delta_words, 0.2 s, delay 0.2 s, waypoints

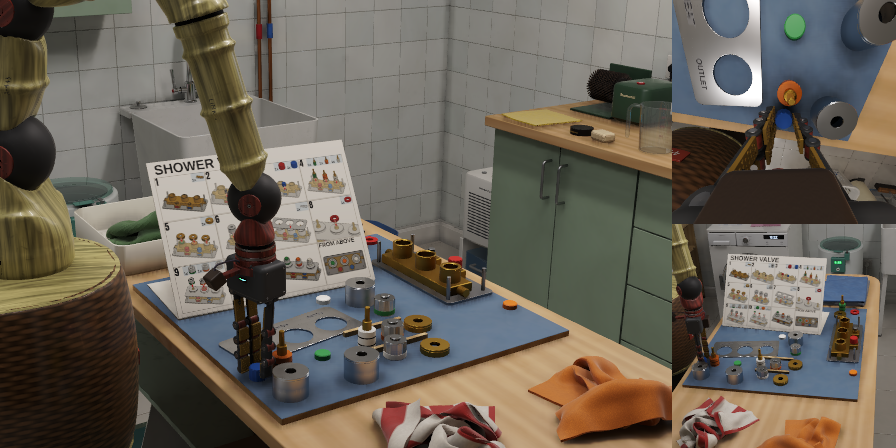R -122 712 1394, 0 100 0, 71 0 -70, 27. Base. Camera 755, 0 32 95, 100 -1 0

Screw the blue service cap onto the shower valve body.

R right 6 up 75 away 10 ccw 14 close 10 B500500500
